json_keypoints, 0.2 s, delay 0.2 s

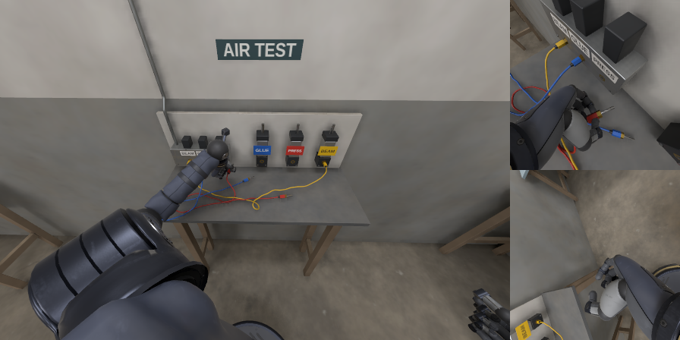R 498 -257 147, 63 74 -25, 27 -51 -82, 13, tips 18 27 107, 18 67 107, 6 43 75, -10 40 66, -21 39 59. L 490 507 73, 54 -22 -81, 27 -87 42, 2, tips 16 -34 107, 19 -57 108, 6 -45 63, -10 -43 56, -22 -42 51. Base. Head 39 42. Camera 115 53 606, 57 47 -67, 63 -77 0
{"right": {"points": [422.3, -345.2, 177.8, 493.3, -248.5, 160.9, 502.1, -265.3, 133.9], "thumb": [17.5, 27.2, 106.9], "index": [17.5, 67.2, 107.2], "middle": [6.4, 43.1, 74.6], "ring": [-9.9, 40.0, 66.2], "little": [-21.5, 39.3, 59.3]}, "left": {"points": [425.6, 533.2, 170.6, 493.2, 497.1, 77.5, 487.2, 516.3, 68.4], "thumb": [16.5, -33.7, 106.7], "index": [18.6, -56.6, 107.5], "middle": [6.4, -44.9, 62.6], "ring": [-10.0, -43.4, 55.9], "little": [-21.8, -41.7, 50.6]}, "base": [0.0, 0.0, 0.000], "head": [0.688, 0.733]}

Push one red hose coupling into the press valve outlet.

{"right": {"points": [422.4, -345.0, 178.1, 493.3, -248.2, 161.5, 502.3, -265.3, 134.0], "thumb": [17.8, 26.9, 106.7], "index": [17.6, 67.1, 107.1], "middle": [6.5, 43.2, 74.7], "ring": [-10.0, 40.2, 65.4], "little": [-21.1, 39.4, 59.3]}, "left": {"points": [394.1, 570.0, 171.5, 468.0, 544.2, 80.1, 458.1, 558.5, 70.2], "thumb": [20.4, -54.6, 93.8], "index": [23.7, -36.6, 94.6], "middle": [6.5, -44.7, 63.2], "ring": [-9.8, -43.7, 55.4], "little": [-21.4, -41.7, 50.6]}, "head": [0.687, 0.733]}
